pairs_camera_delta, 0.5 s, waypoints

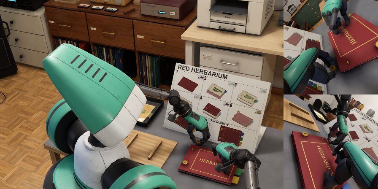R 304 268 1536, -6 60 80, -36 -76 55, 33, tips 16 13 109, 16 78 108, 6 44 75, -10 40 66, -22 39 60. L 239 197 1653, 7 83 56, -94 -14 32, 14, tips 15 -33 124, 24 -62 125, 7 -62 125, -10 -41 58, -21 -40 53. Base. Camera 1131, -7 -83 -56

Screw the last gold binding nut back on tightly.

R: position x=+1 y=+7 z=+2 rotation rx=+0.2 ry=-0.2 rz=+0.3 grip=+5 thumb thumb_x=+1 thumb_y=-6 thumb_z=-2 index index_x=+0 index_y=-1 index_z=-1 middle middle_x=+0 middle_y=+0 middle_z=+0 ring ring_x=+0 ring_y=+0 ring_z=+0 little little_x=+0 little_y=+0 little_z=+0 | L: position x=-29 y=-8 z=-54 rotation rx=-0.1 ry=+1.2 rz=+0.6 grip=-14 thumb thumb_x=+2 thumb_y=-14 thumb_z=-5 index index_x=-1 index_y=+7 index_z=-2 middle middle_x=+0 middle_y=+6 middle_z=-2 ring ring_x=+0 ring_y=+0 ring_z=+0 little little_x=+0 little_y=-1 little_z=-1 | base forward=+0 left=+0 turn_left=+0.0
